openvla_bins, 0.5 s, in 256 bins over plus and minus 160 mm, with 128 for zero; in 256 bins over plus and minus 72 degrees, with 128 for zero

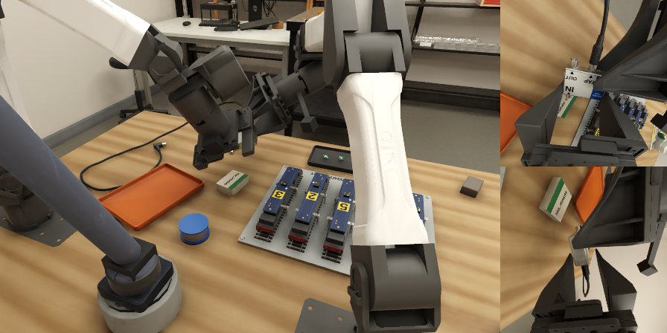R -4 -78 670, -87 45 20, -44 -51 -74, 40. L -22 -53 658, 42 52 74, 91 -26 -33, 64. Camera 393, -1 -84 -54

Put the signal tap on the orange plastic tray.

108 146 133 125 128 128 136 128 128 128 128 128 128 185
